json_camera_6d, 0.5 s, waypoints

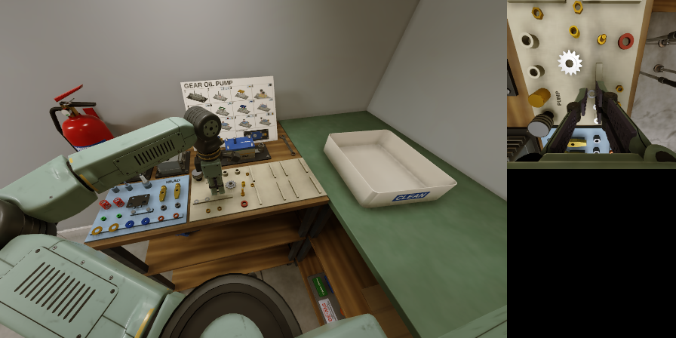R -124 64 585, 0 72 70, 22 68 -70, 13. Camera 511, 0 -71 -70
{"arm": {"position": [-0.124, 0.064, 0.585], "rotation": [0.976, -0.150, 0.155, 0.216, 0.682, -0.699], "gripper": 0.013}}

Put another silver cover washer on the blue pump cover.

{"arm": {"position": [-0.120, -0.111, 0.663], "rotation": [0.976, -0.152, 0.154, 0.217, 0.683, -0.697], "gripper": 0.011}}
